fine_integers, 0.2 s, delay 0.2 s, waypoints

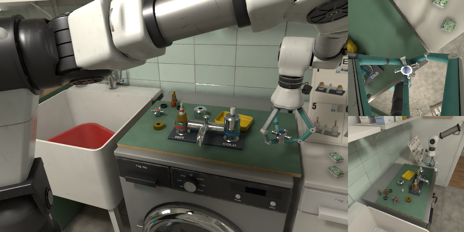R 70 -710 909, 0 0 -100, -96 29 0, 19, tips 0 -15 167, 15 9 167, -14 8 167. Base. Camera -461 -253 1383, 85 -21 -48, -27 -96 -6
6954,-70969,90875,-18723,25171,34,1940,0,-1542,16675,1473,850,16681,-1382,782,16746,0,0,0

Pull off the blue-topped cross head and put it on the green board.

5358,-72034,84546,-17752,25930,-50,506,0,-963,16385,886,461,16313,-598,295,16349,-3,1,0
